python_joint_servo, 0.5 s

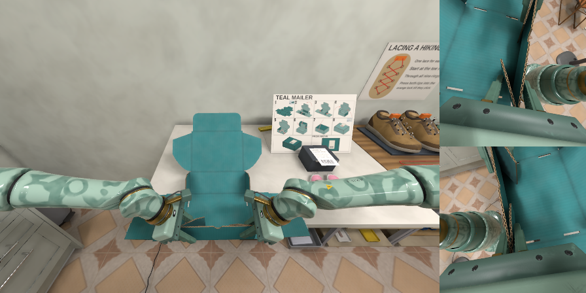R joints 92 44 -116 122 -114 42 -23, 367 -74 899, 1 53 -85, 100 0 1, 9. L joints 92 46 -115 121 -112 42 -26, 369 83 897, 1 -53 -85, -100 -1 0, 41. Torso joints 345. Base. Head 0 38. Camera 150 0 1394, 79 0 -62, 0 -100 0
right.servo_j([1.611, 0.773, -2.025, 2.129, -1.985, 0.726, -0.394])
right.gripper.move(0.009)
left.servo_j([1.600, 0.802, -2.015, 2.119, -1.947, 0.730, -0.447])
left.gripper.move(0.041)
torso.move(0.345)
base.move(0.000, 0.000, 0.000)
head.move(-0.002, 0.662)

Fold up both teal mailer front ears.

right.servo_j([1.612, 0.772, -2.025, 2.127, -1.981, 0.725, -0.398])
right.gripper.move(0.000)
left.servo_j([1.647, 0.885, -2.052, 2.117, -1.824, 0.721, -0.603])
left.gripper.move(0.049)
head.move(0.000, 0.664)
